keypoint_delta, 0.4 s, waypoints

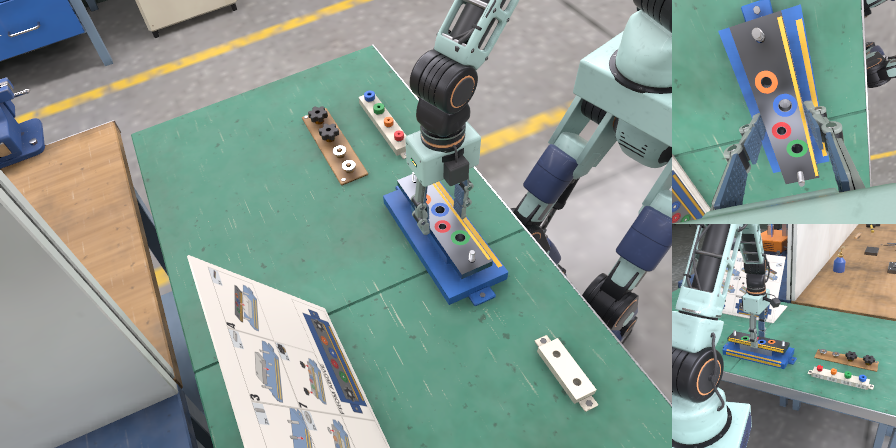R 76 770 611, 0 100 0, 92 0 38, 56. Camera 841, -11 78 62, 99 13 0

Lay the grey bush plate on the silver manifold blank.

R500501500487500494513500505
